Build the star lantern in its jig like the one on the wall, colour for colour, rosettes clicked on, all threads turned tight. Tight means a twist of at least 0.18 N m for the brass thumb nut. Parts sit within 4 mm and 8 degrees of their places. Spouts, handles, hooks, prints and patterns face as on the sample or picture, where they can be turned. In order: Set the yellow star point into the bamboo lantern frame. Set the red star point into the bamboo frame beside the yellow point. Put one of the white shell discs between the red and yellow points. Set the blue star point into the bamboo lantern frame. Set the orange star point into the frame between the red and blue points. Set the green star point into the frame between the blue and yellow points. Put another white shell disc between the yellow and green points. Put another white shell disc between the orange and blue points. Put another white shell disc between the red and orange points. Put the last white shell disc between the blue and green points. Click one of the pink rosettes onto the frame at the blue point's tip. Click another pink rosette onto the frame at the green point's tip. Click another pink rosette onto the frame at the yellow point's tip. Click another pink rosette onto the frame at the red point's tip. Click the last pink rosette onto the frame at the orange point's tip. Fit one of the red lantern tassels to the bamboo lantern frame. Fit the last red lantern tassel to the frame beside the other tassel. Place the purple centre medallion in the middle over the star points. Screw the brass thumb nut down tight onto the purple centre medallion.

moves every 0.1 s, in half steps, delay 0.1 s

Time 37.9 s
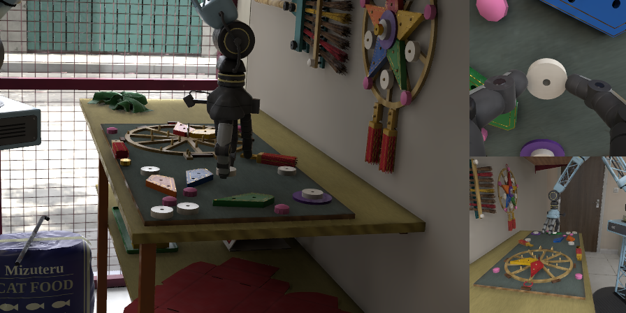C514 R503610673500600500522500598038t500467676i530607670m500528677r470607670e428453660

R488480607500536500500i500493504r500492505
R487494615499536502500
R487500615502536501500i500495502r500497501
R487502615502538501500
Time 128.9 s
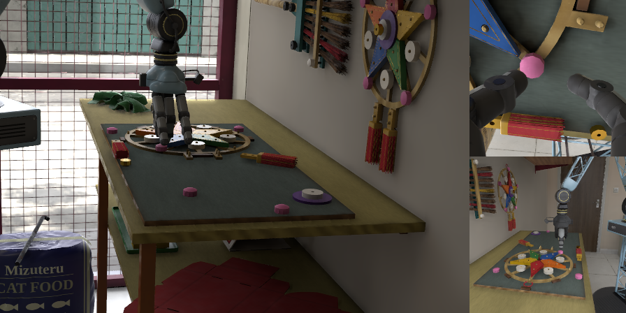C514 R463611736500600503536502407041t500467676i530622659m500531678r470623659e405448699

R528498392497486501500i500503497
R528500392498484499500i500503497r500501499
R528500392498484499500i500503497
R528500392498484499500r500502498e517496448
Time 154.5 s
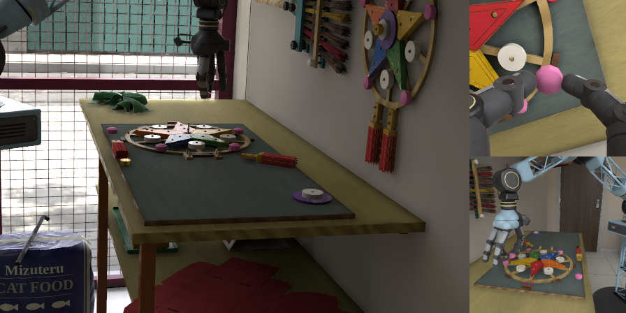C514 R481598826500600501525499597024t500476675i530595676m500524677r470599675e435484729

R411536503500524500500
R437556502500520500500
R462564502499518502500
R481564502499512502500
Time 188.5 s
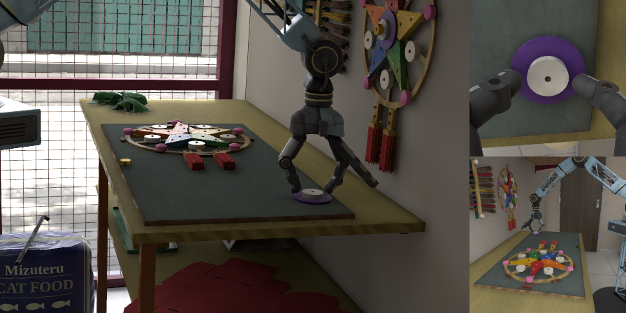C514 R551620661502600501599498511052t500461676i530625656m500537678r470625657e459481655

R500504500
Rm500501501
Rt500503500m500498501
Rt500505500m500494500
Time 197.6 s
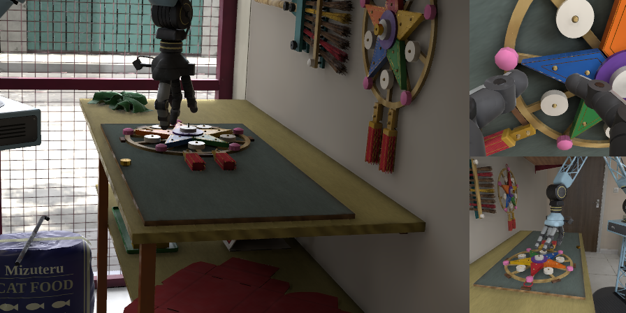C514 R462608754501600502522498598038t500468676i530625657m500529678r470618663e421452688

R454500395497480501500r500507494
R453500397497478501500r500507494e460470444
R453500397497478501500e458472443
R454500395499478502500r500503497
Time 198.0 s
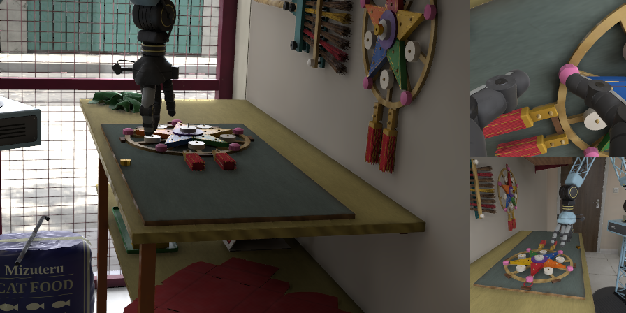C514 R453608732501600501507499600037t500469676i530624658m500529678r470624658e412446676

R452506399499480502500
R455514402497480501500
R464524420497484501500
R478534448497490501500
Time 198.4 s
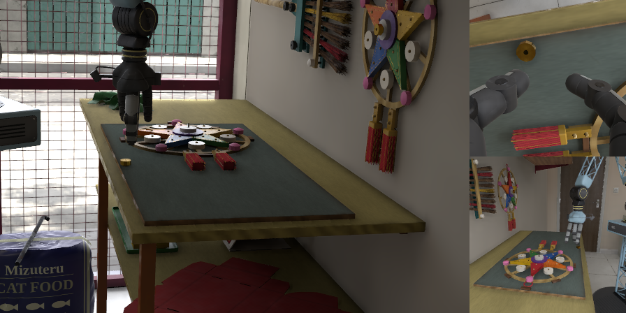C514 R444611713500600501493499600037t500469676i530624658m500529678r470625657e404442668

R489534475
R496520494
R498504499500500500500
hold
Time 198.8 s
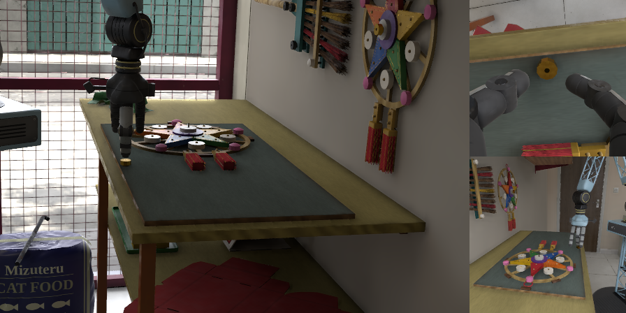C514 R442615710500600500491500600037t500469676i530624658m500529678r470625657e407443669

hold
hold
hold
R500518500
R500536500
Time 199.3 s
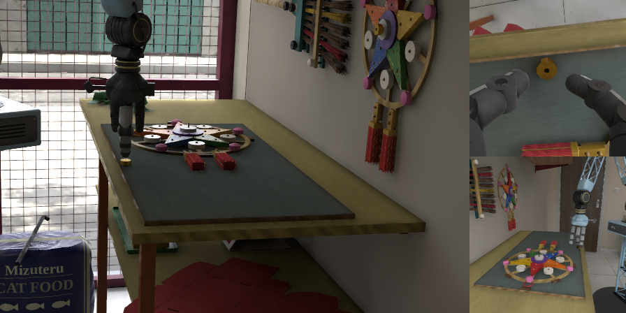C514 R442615710500600500491500600037t500469676i530624658m500529678r470625657e408444669

R500542500
R500530500
R498516499
R500506500
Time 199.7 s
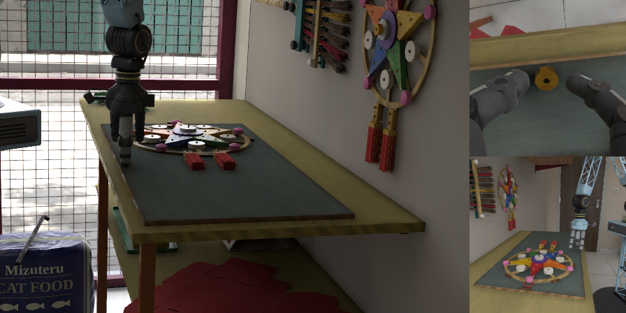C514 R442622710500600500491500600037t500469676i530624658m500529678r470625657e415447673

hold
Rt500502500m500498500
Rt500505500m500494500
Rt500509500m500491500
Rt500511500m500489500
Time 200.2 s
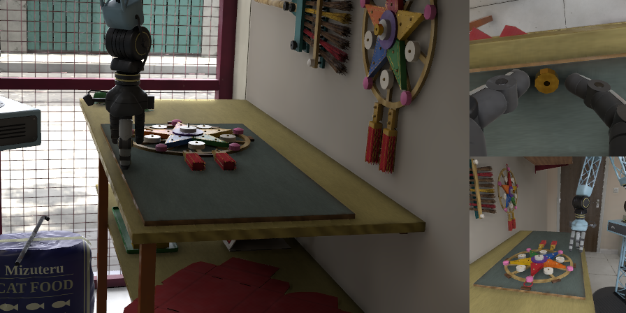C514 R442623710500600500491500600032t500471676i530624658m500526678r470625657e415447674

Rt500510500m500494500
Rt500501500m500499500
Rt500503498i500499500m500493497r500498502
Rt500506497i500496503m500487495r500493506
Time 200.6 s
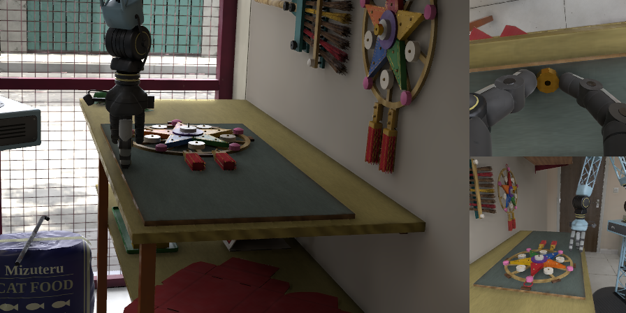C514 R442622710500600500491500600022t500476677i530624658m500522679r470625657e415447674

R500498500t500509496i500492506m500484493
R500480500i500493506m500486495r500492506
R501456503500498500500t500510497i500495504m500486495r500492506
R506426511500488500500i500497502r500492506e428468474
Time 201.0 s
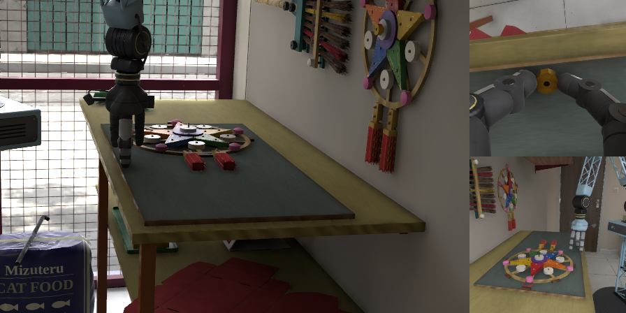C514 R442620710500600500491500600019t500476675i530612668m500519678r470617663e411445671

R514408526500476500500i500497502r500492505e417466479
R524416553500468500500r500492505e445480490
R535436578499464502500i500497502m500485495r500492505
R544466595499462502500r500492505
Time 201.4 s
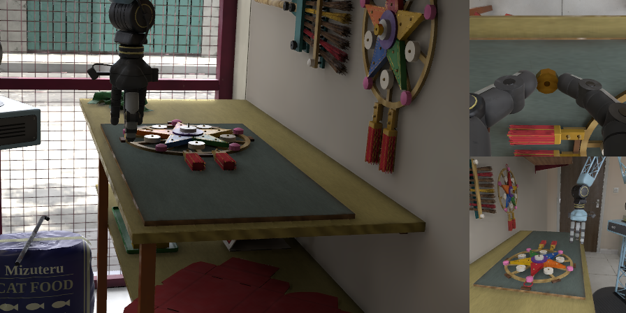C514 R445604717501600500474500597019t500477676i530609669m500519678r470607670e400441669

R547486603500460500500r500492505
R548498606500460500500
R548500606502462501500
R548502606502462501500
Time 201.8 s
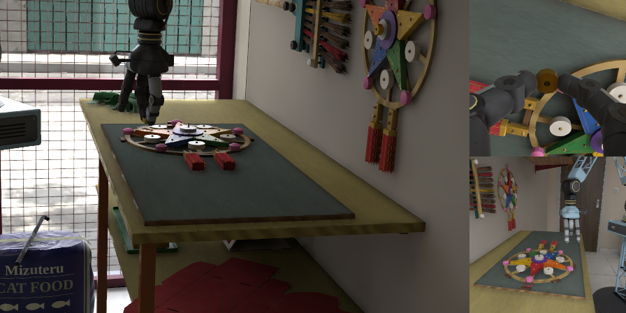C514 R455600738500600499448500586019t500477676i530607671m500519678r470599675e414447675

R546500605503462499500
R548500606501462498500
R546500605501462498500
R547502603501462498500
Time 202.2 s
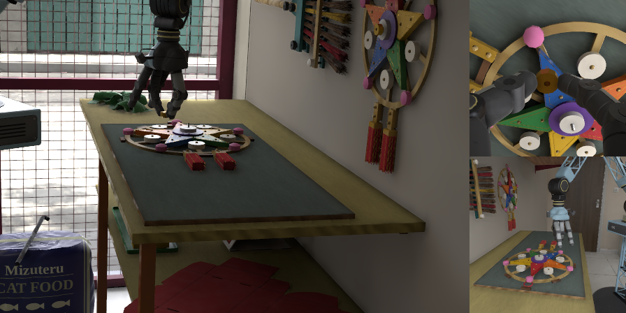C514 R464600759499600499427500569019t500477676i530607671m500519678r470598676e429456683

R548502601503462499500
R544508595503466499500
R537514583503470499500e554556540
R523528555501480498500
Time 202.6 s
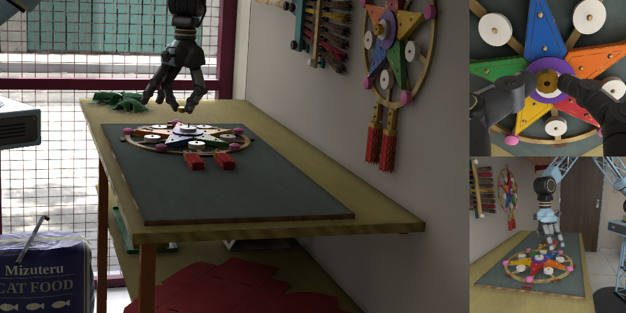C514 R474602780499600500412500548019t500477676i530607671m500519678r470598676e441468693

R512536527501490498500
R503526508
R500510500
hold
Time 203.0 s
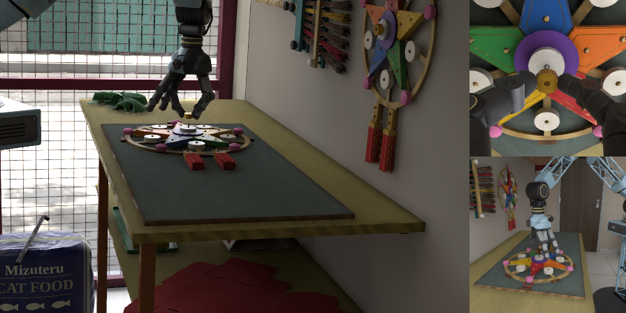C514 R476607785500600499409500542019t500477676i530607671m500519678r470598676e445472696

hold
hold
R500506500501500503500
R501512498502500505500
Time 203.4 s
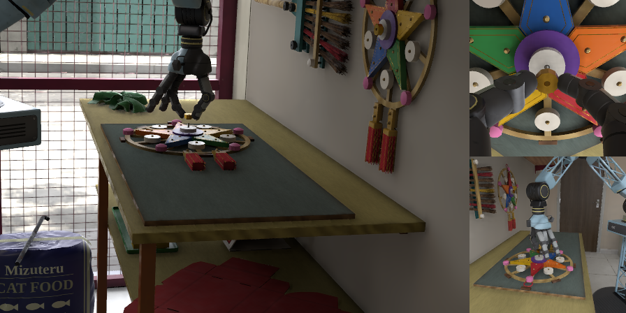C514 R476607785499600500409499542019t500477676i530607671m500519678r470598676e445472696

R503516499502500505500
R501516498
R500518500
R500520500
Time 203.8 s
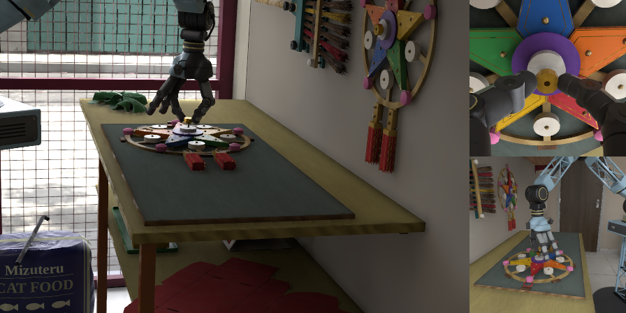C514 R476611785497600501409497542019t500477676i530607671m500519678r470598676e447474696

R500514500
hold
hold
R499502502499522497500
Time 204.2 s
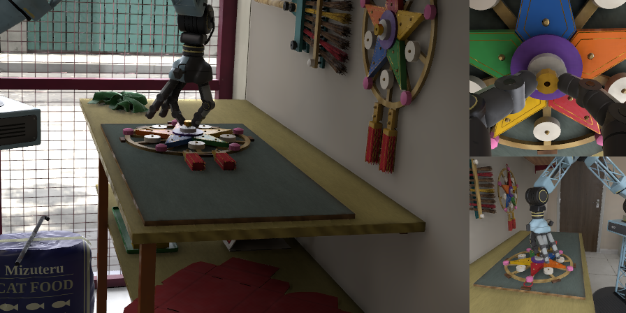C514 R476612785497600501409497542019t500477676i530607671m500520678r470598676e448475696

R499502502498548495500
R499502502498576495500
R499502502498592499500
R500502500500604500500
